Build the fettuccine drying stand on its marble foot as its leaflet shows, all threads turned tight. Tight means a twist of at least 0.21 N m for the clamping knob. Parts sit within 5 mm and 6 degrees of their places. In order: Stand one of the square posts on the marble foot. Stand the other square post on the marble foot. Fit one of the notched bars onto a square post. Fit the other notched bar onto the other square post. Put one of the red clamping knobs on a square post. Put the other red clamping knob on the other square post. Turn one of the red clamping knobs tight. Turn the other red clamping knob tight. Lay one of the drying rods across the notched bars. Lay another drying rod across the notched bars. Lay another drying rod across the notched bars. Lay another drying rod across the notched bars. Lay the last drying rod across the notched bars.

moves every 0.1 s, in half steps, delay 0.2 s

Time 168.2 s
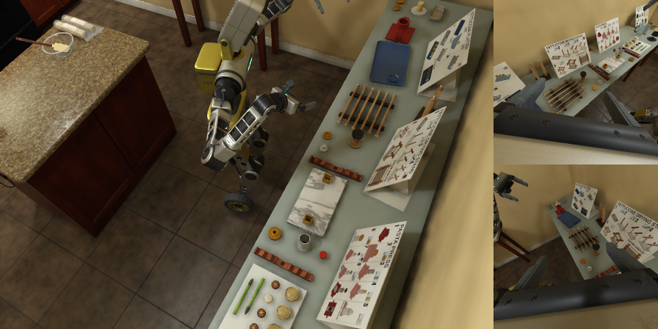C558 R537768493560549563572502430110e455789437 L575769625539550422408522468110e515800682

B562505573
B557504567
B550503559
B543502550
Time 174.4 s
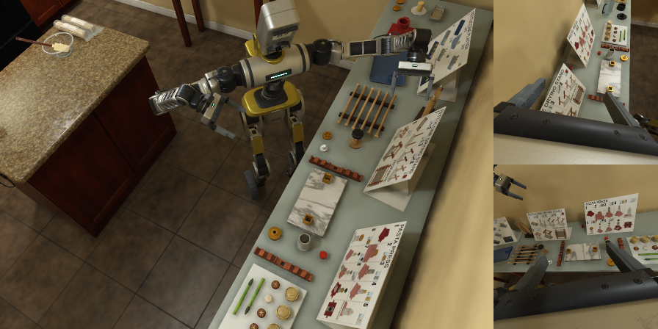C558 R466768460583549473469501405110e379789510 L629777487490570429406517530110e627789578

L611544570511444503500e491500555
L608552579510444505500e490506556
L603560587511444507500e490510556
L593566590510446508500
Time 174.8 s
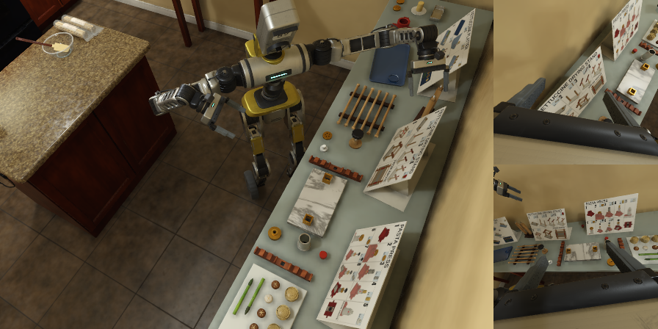C558 R466768460583549473469501405110e379789509 L652786500517576438401514492110e625788590

L583572592508450509500
L570580591507454512500
L559584584507456512500
L544584576506460513500
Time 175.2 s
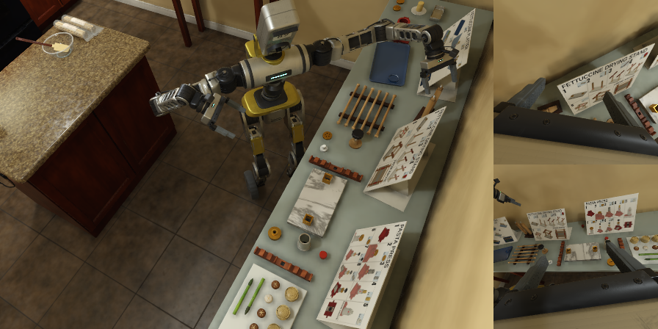C558 R466768460583549473469501405110e379790509 L673803522533583454413508452110e621789603

L533584564506466513500
L523580556505472511500
L514574545504476510500
L508564535504480510500
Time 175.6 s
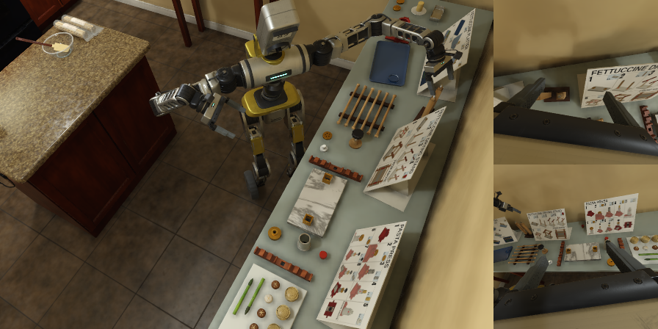C558 R466768460583549473469501405110e379790509 L681821537535587467428503431110e617788610

L504552526502484508500
L502542518501488506500
L500528512502492503500
L500514507
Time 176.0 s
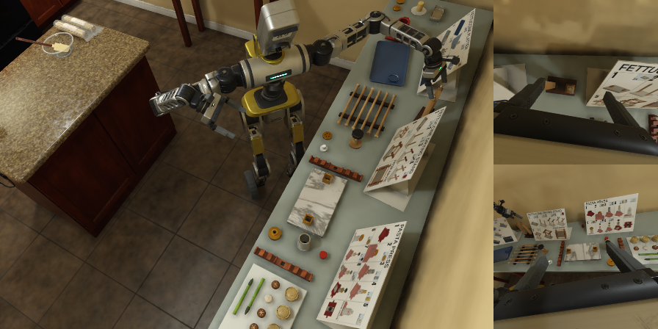C558 R466768460583549473469501405110e379790509 L682833543534590473437500422110e616787612

L499504503501500502500
hold
hold
hold
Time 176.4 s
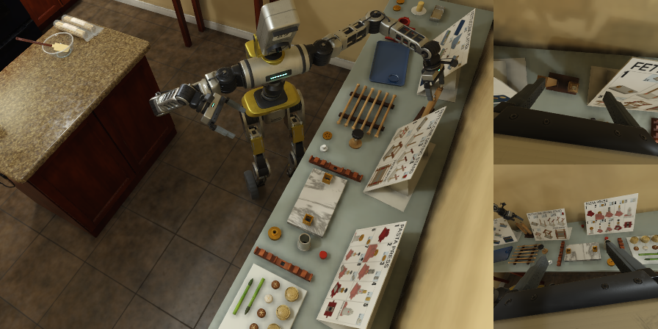C558 R466768460583549473469501405110e379790509 L682835544533591474438500422110e616787612

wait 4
L503526498500500500460
L509552495500498500460
L510574494500498500460
L510582494500498500485
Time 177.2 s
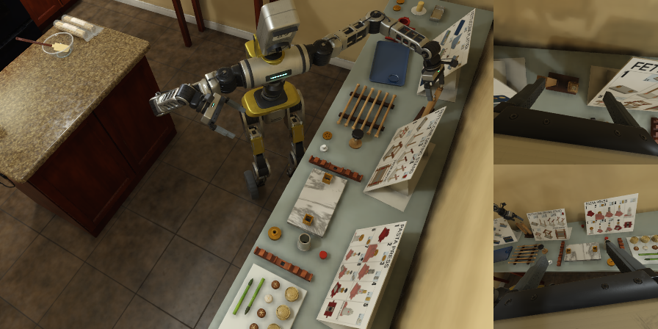C558 R466768460583549473469501405110e379790509 L682838544533591474438500422083e617787611

L509574495
L507558496
L503542498
L502532499
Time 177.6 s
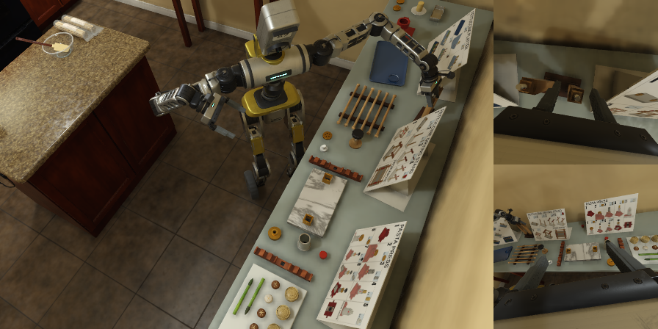C558 R466768460583549473469501405110e379790509 L685855542533591474439500421055e619788607

L502518499
hold
hold
hold
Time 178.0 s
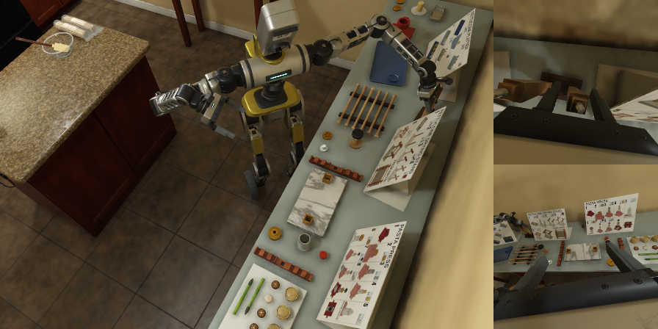C558 R466768460583549473469501405110e379790509 L685860542533591474439500421055e620788606

hold
hold
L500498500
L500496500
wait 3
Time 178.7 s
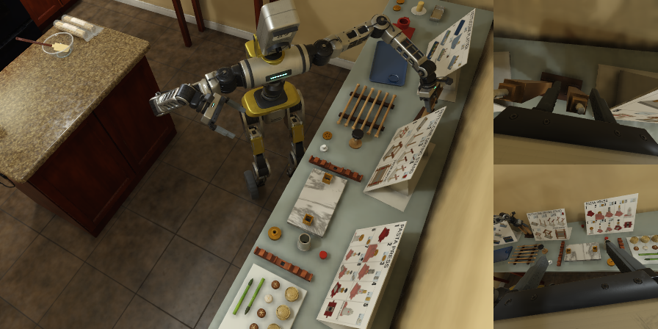C558 R466768460583549473469501405110e379790509 L685859542533591474439500421055e620788606

L500502500500500500460
L500500500500500500460
L500500500500500500460
L500500500500500500476
hold
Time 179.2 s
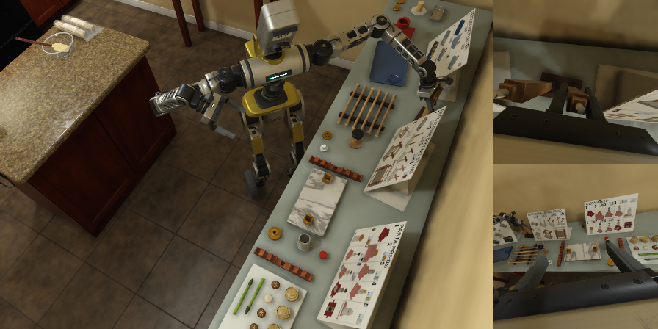C558 R466768460583549473469501405110e379790509 L685859542533591474439500421024e620788606

hold
L500488500
L500468500
L500448500
L500436500e494504513
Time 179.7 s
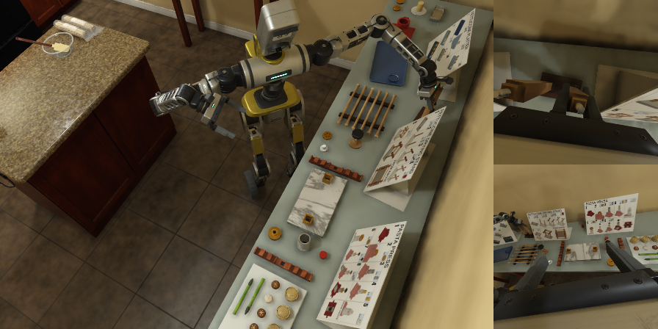C558 R466768460583549473469501405110e379790509 L685855542533591474439500421024e619788607

L497422499500504500500
L494404494500510500500
L484396489500516500500
L467396478500520500500
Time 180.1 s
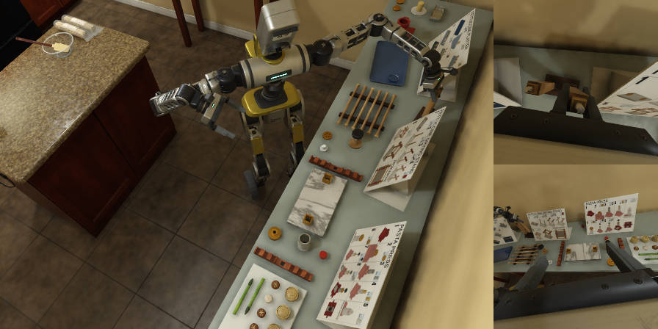C558 R466768460583549473469501405110e379790509 L684837541532591473435500424024e618788609

L448410466500522500500
L429430454500524500500
L415454447500526500500
L407478440498526501500e505504492
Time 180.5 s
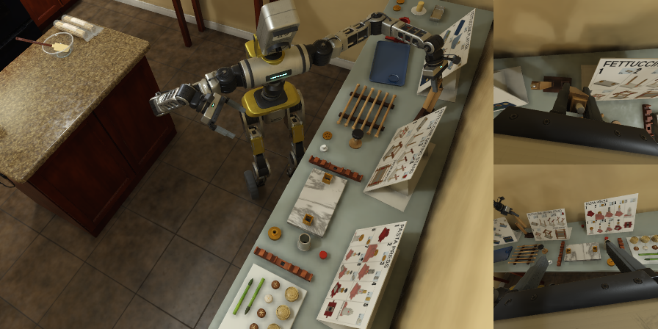C558 R466768460583549473469501405110e379790509 L674820535528591469425501434024e618787609

L403498438498528501500e505508492
L401510439501528502500
L402518440501530502500
L401520439500530500500
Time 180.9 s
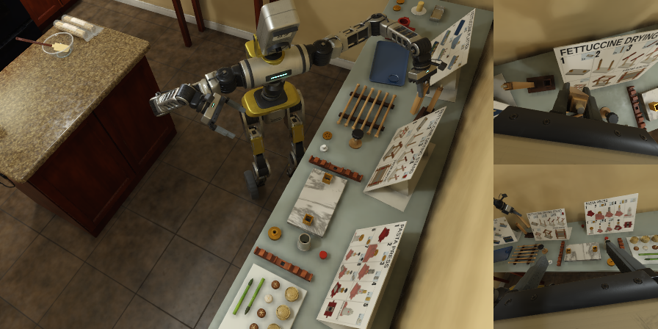C558 R466768460583549473469501405110e379790508 L654818522522591464413501450024e619788607

L402520440498530501500
L402520440499532503500
L402520440501532502500
L401520439500532500500
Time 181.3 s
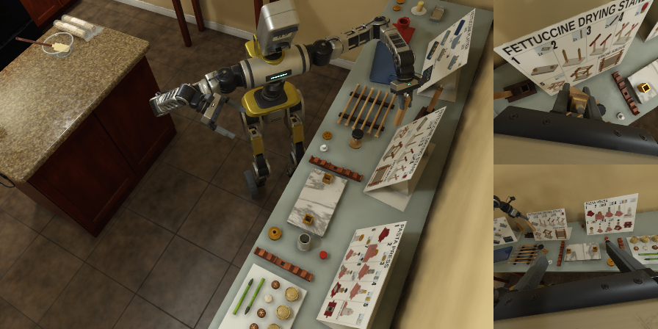C558 R466768460583549473469501405110e379790508 L630823508511591460403500474024e622789601

L400520442500530500500
L400520442498530501500
L402520440498530501500
L402520440500530500500e512514417
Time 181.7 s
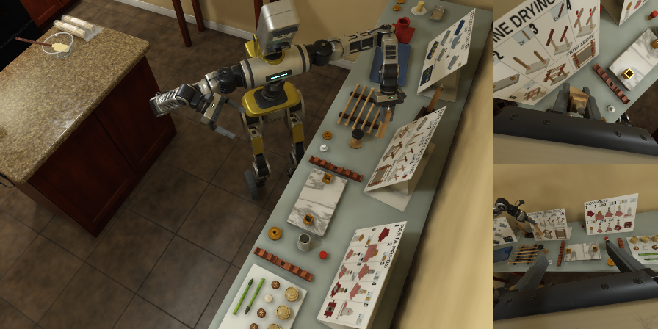C558 R466768460583549473469501405110e379790508 L611827496503591458400500494024e626792588

L403520442500530500500e505512410
L403518442500530500500e499514407
L402520443500528500500
L402520443500526500500
